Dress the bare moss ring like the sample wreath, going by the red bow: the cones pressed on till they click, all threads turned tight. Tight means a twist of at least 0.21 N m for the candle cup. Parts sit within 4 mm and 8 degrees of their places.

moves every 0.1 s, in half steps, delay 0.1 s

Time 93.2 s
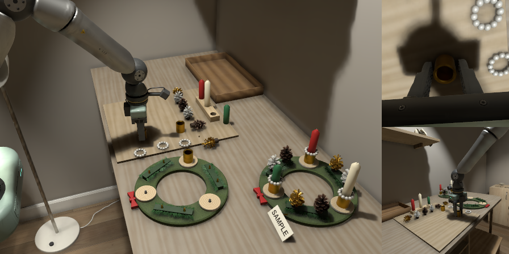C535 R459665477500600500514500401029e405545439

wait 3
R500494500
R501484498500498500500
R510474487500488500500
R522470473500474500500
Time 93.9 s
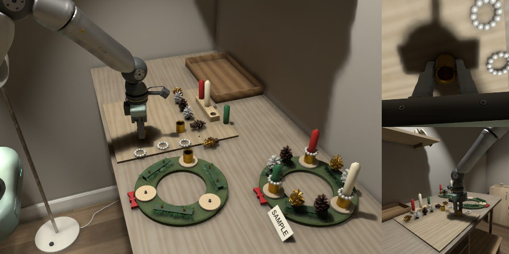C535 R460664477500600500515500401029e404544439

R538470452499454502500
R549472436499436502500
R555476425500428500500
R555480425500426500500
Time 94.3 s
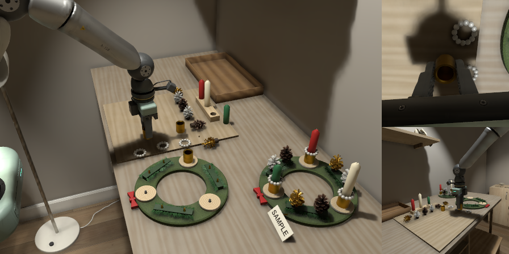C535 R467657467500600500547500412029e407542430

R557484426500426500500
R558488425500426500500
R555490425500426500500
R555492425500426500500
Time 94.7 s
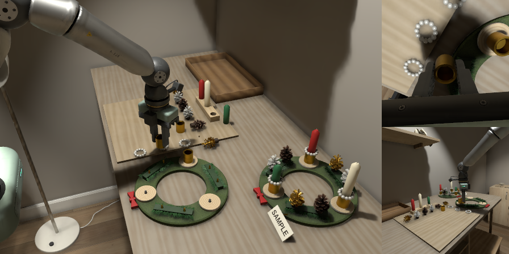C535 R479653450500600500587500451029e413542419

R557492426500426500500
R557494426501426498500
R555496425501426498500
R555498425500424500500
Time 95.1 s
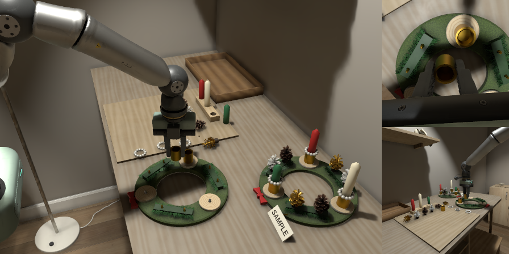C535 R492652433500600500600500506029e419546407

R557500426500424500500
R557502426500426500500
R555508425500426500500
R552514431501430498500
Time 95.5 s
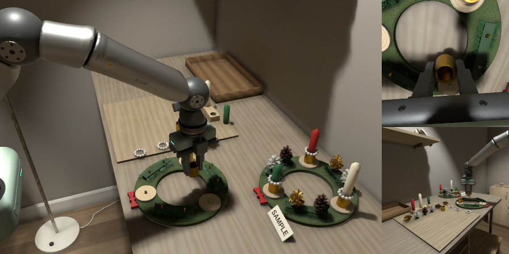C535 R504652416499600500580500559029e426552395

R542520445501446498500
R527524464500464500500
R513522484498482499500
R505518496
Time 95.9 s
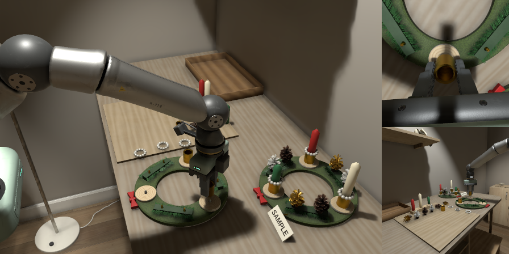C535 R513656404499600500549500587029e432561387

hold
R499504502500500500500
hold
hold
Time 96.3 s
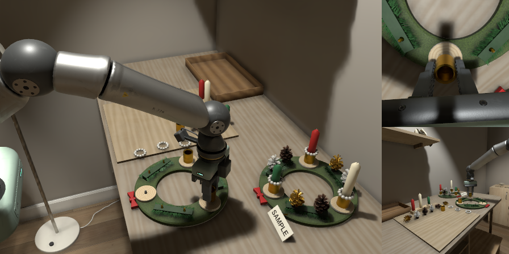C535 R514658403500600500547500588029e433562387

R500502500
R500504500
R500510500
R500514500
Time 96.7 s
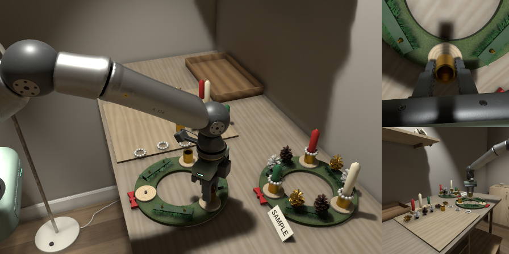C535 R514659403500600500547500588029e433562387

hold
R500502500
hold
hold
R500502500500546500506
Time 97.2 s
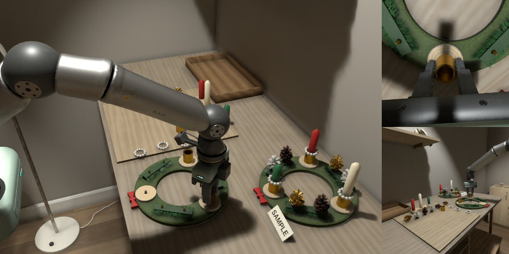C535 R514661403500600500547500588029e434563386

R500502500500594500500
R500502500500610500500
R500502500500612500500
R500502500500612500500
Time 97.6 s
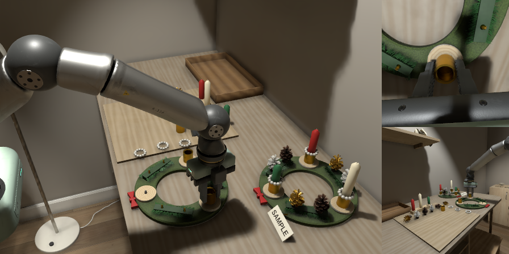C535 R514661403500600500592500539029e434561391

R500502500500612500500
R500502500500612500500
R500502500500612500500
R500502500500612500500
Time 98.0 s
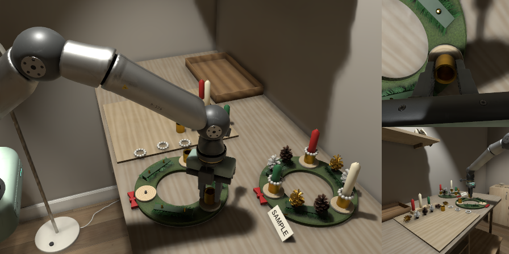C535 R514661403500600500590500456029e434560398

R500502500500612500500
R500502500500612500500
R500502500500612500500
R500502500500612500500
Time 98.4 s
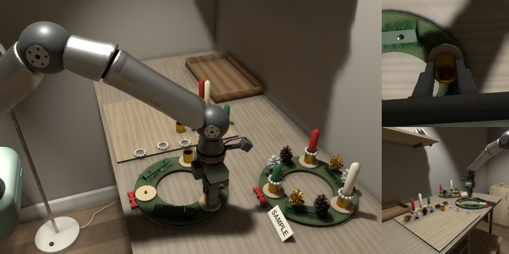C535 R514661403500600500535500406029e433560405

R500502500500612500500
R500502500500612500500
R500502500500612500500
R500502500500612500500
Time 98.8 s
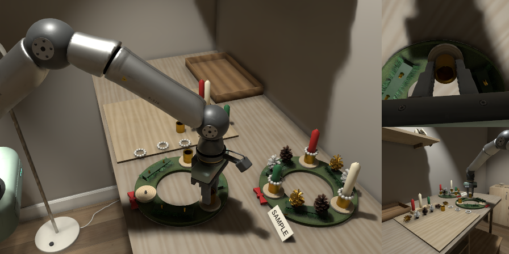C535 R514661403500600500442500418029e433561412

R500502500500612500500
R500502500500612500500
R500502500500612500500
R500502500499612502500
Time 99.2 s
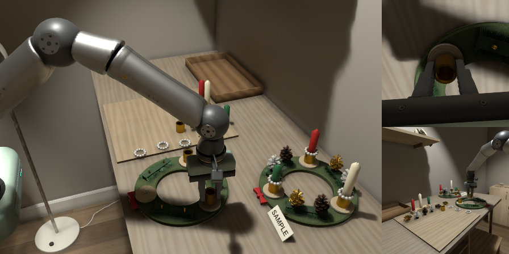C535 R514661403500600500400500491029e434563420

R500502500500612500500
R500502500500612500500
R500502500500612500500
R500502500500612500500
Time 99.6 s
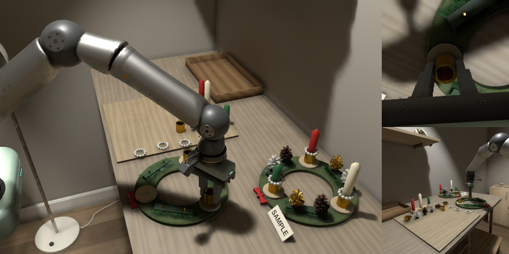C535 R514661403500600500428500570029e434566426

R500502500500612500500
R498502499500612500500
R498502499500604500500
R500502500500564500500
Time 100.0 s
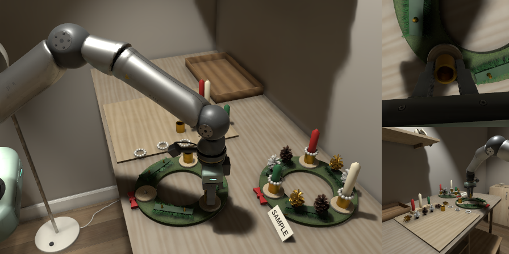C535 R514661403500600500505500600029e434570433

R500502500500522500500
hold
hold
R500502500500500500510
R500502500500500500508
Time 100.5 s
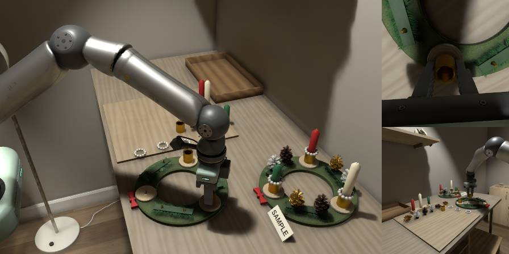C535 R514661403500600500524500597029e434571434

hold
hold
R500500500500492500500
R500500500500454500500
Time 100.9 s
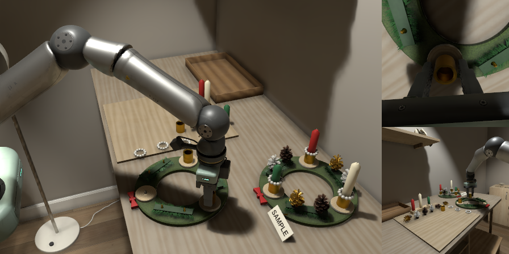C535 R514661403500600500524500597037e434571435

R500500500500414500500
R498500499502396501500e499486477
R500500500500394500500
R501498498500394500500
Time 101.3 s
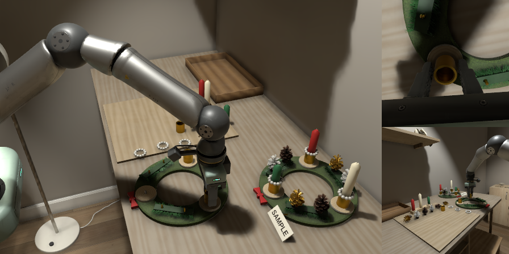C535 R514661403500600500480500598037e434569431

R500498500500392500500
R500500500500392500500
R499500502500394500500
R500500500500394500500
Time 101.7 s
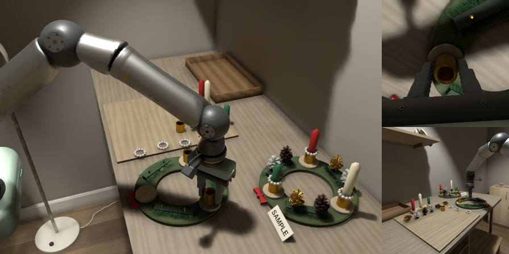C535 R514661403500600500409500542037e434565425

R501500498500394500500
R500502500500394500500
R500500500500394500500
R500498500500394500500
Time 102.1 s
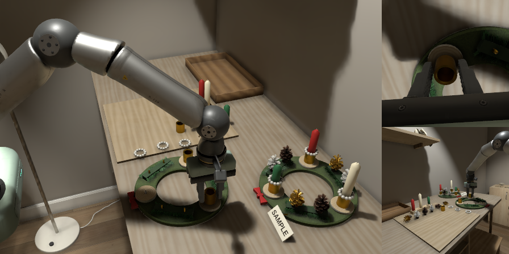C535 R514661403500600500407500463037e434563418

R500500500499394502500
R500500500499392502500
R500500500502392501500
R498500499502394501500
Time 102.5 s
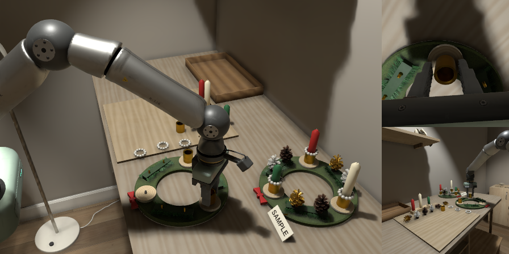C535 R514661403500600499464499407037e434561411

R500500500500394500500
R500500500500394500500
R500500500500394500500
R500500500500394500500
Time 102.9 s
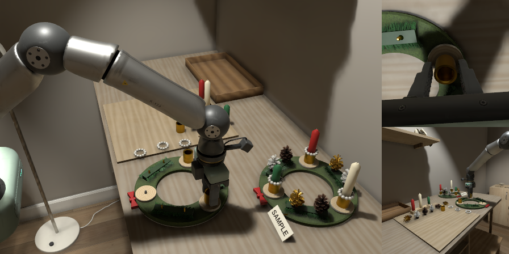C535 R514661403500600500544500410037e434560404

R500500500500394500500
R500502500500394500500
R500502500502394501500
R500500500502394501500
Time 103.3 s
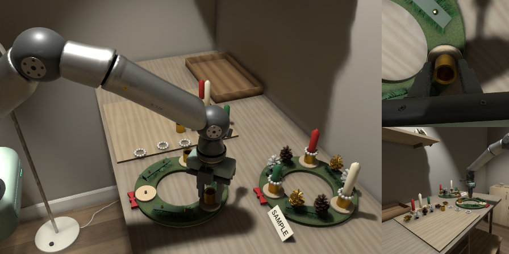C535 R514661403500600500596500471037e434561397

R500500500500394500500
R500500500500392500500
R500500500500392500500
R500500500500394500500
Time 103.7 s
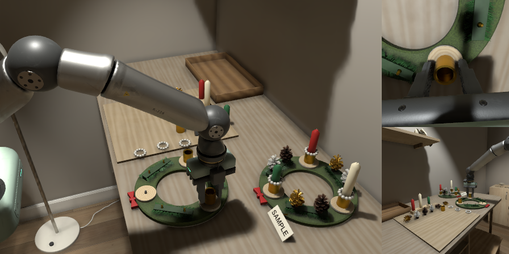C535 R514661403500600500586500551037e434562390

R499500502500394500500
R500500500502394501500
R499500497502400501500
R500500500501432498500
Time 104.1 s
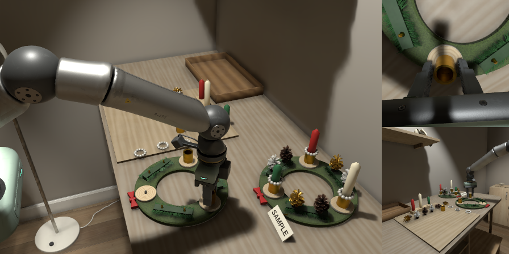C535 R514661403499600500522500598037e434564383

R499500502501468498500
R500500500500490500500
hold
hold
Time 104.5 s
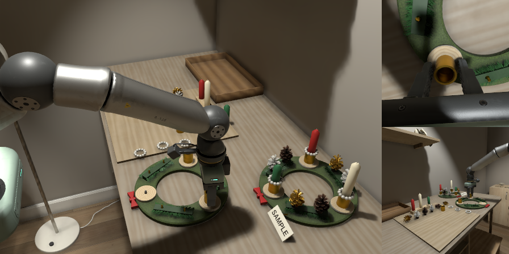C535 R514661403500600500489500599037e434565380

R500500500500500500496
R500500500
R500500500500500500496
R500500500500500500496
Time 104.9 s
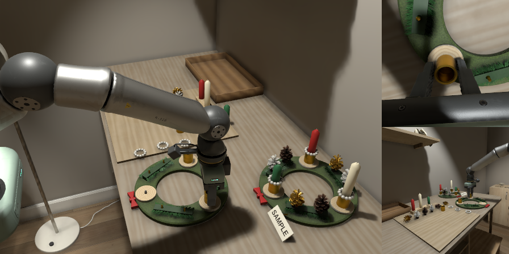C535 R514661403500600500489500599033e434565381

R500500500500500500496
R500500500500500500496
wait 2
R500500500500508500500
R500500500500546500500
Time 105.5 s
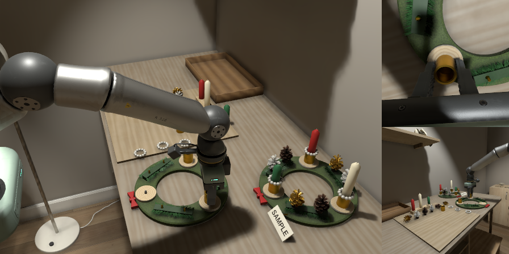C535 R514661403500600500489500599029e434565381

R500500500500588500500
R500500500500604500500
R500500500500606500500
R500500500500608500500
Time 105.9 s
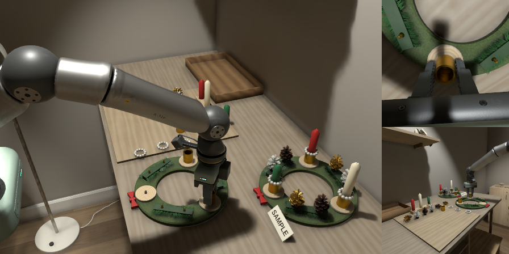C535 R514661403500600500543500590029e434563385

R500500500500608500500
R500500500500608500500
R500500500500608500500
R500500500500608500500
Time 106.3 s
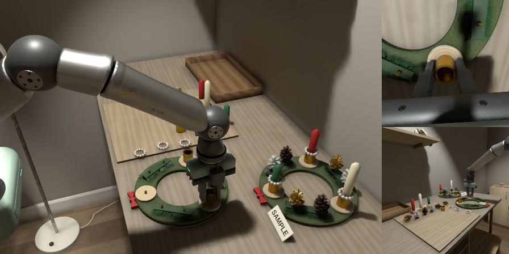C535 R514661403500600500596500530029e434561392

R500500500500608500500
R500500500499608502500
R500500500499608502500
R500500500500606500500
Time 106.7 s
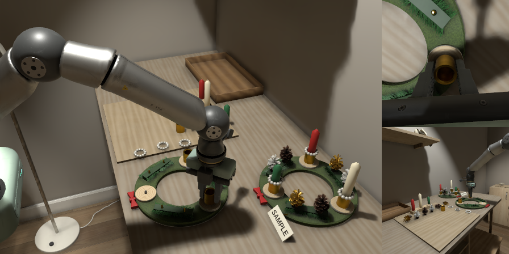C535 R514661403500600500586500449029e434560399

R500500500500608500500
R500500500500608500500
R500500500500608500500
R500500500500608500500
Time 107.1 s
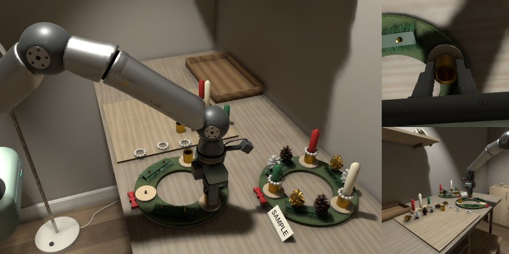C535 R514661403500600500521500402029e433560406

R500500500500608500500
R500500500500606500500
R500500500500608500500
R500498500500608500500
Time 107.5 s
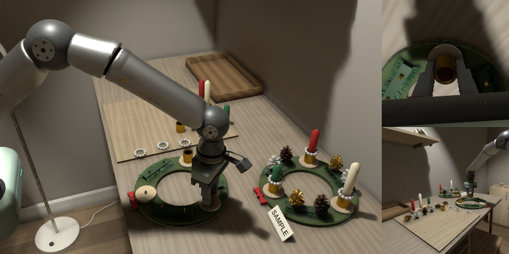C535 R514661403500600500442500418029e434561413

R500498500500608500500
R500498500500608500500e502514538
R500498500500608500500
R500498500499606502500
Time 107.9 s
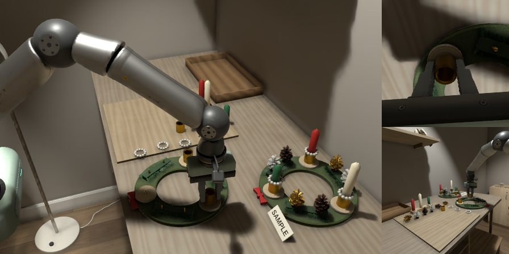C535 R514661403500600500401500488029e434564420

R500498500499606502500
R500498500500608500500
R500498500500608500500
R500498500500608500500
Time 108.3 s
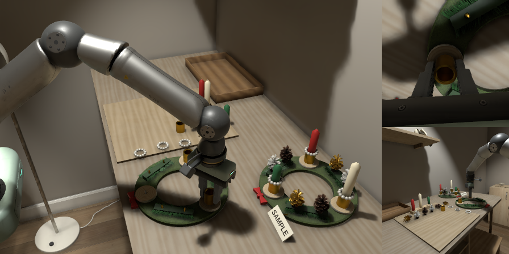C535 R514661403500600500424500565029e434567427

R500498500500608500500
R498498499500608500500
R498498499499600502500
R500498500499562502500
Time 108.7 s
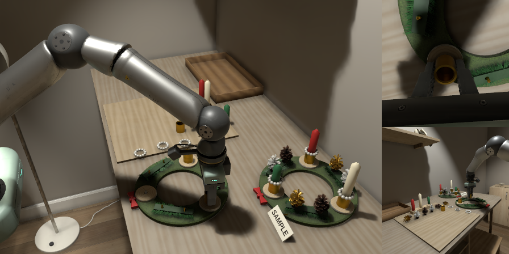C535 R514661403500600500497500600029e434570433

hold
hold
hold
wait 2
R500496500
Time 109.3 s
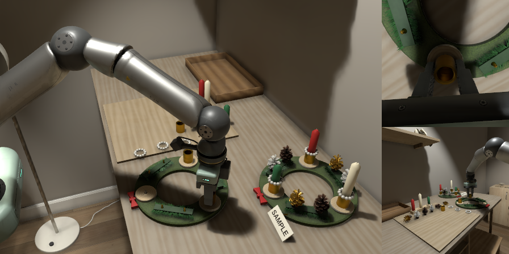C535 R514661403500600500524500597029e435572434

hold
hold
R498496499500500500510
R498496499500500500508
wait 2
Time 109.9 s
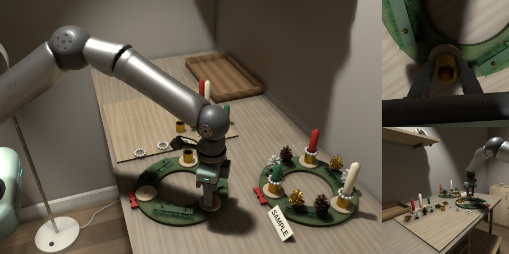C535 R514661403500600500524500597037e435572434

R500502500500476500500
R500500500500432500500
R500500500500404500500
R500500500500394500500
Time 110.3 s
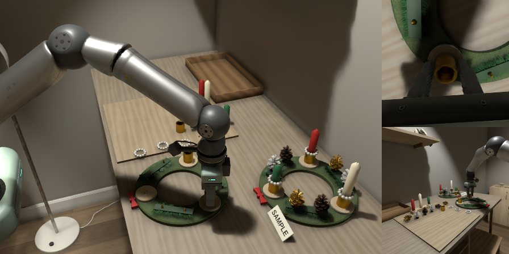C535 R514661403500600500490500599037e434570433

R500500500500394500500
R500500500500394500500
R500500500500394500500
R500500500500394500500
